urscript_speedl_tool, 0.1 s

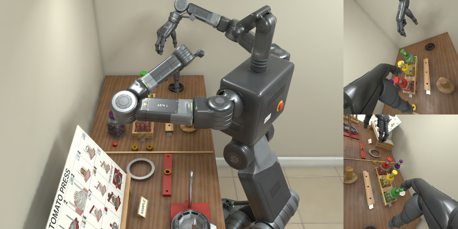R -19 873 1612, 0 100 0, -74 0 -67, 90, tips 15 -6 125, 24 99 126, 6 99 126, -10 40 66, -21 39 59. L -4 868 1280, -2 100 1, 56 1 -83, 90, tips 15 5 125, 24 -100 126, 7 -100 125, -10 -40 66, -21 -39 59. Base. Camera 1191, 0 63 78, 100 0 0

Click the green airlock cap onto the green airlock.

halt
